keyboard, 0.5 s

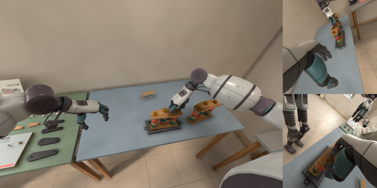R 227 585 445, -1 100 1, -90 0 -43, 11, tips 24 36 133, 26 81 135, 8 54 93. L -233 500 310, 0 100 0, -81 0 -59, 79, tips 22 -8 153, 34 -107 155, 9 -108 155. Camera 1528, 0 70 72, 100 0 0

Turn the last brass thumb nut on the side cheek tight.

R> d1 f3 w1 e19 x11 thumb 2 12 -6 index 2 -11 -6 middle 0 -1 -5
